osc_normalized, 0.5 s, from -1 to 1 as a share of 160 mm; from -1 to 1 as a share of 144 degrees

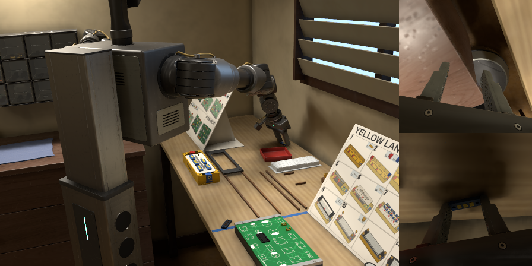R 746 -187 786, 36 -15 -92, 39 92 0, 43. L 369 303 881, 0 0 -100, 21 -98 0, 47. Base. Camera -785 -954 1415, 74 60 -32, 61 -79 -6

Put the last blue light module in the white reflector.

[-0.026, 0.010, 0.336, -0.001, 0.003, 0.012, 0.40, 0.000, 0.000, 0.000, 0.000, 0.000, 0.000, 0.15, 0.000, 0.000, 0.000]
